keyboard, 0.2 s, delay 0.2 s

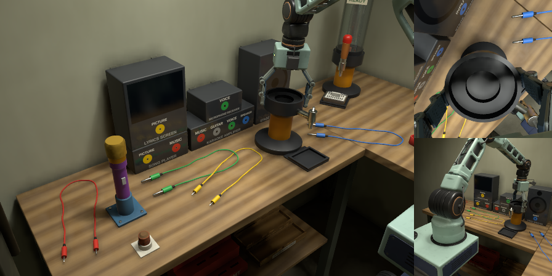R 236 521 1030, -3 100 1, 100 3 -6, 119. Base. Camera 671, 0 53 85, 100 1 0

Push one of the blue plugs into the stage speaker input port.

> d3 f4 x10
